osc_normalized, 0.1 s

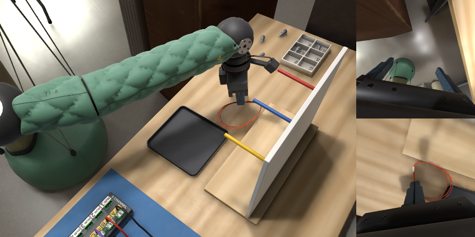R 793 -554 36, 16 -8 -98, -29 -96 3, 1. L 681 -126 185, 0 0 -100, 0 -100 0, 110. Camera 557 -1073 713, 7 59 -81, 98 -18 -5

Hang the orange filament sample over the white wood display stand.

[-0.013, -0.018, 0.042, -0.039, -0.095, -0.046, 1.00, 0.000, 0.000, 0.000, 0.000, 0.000, 0.000, -1.00]
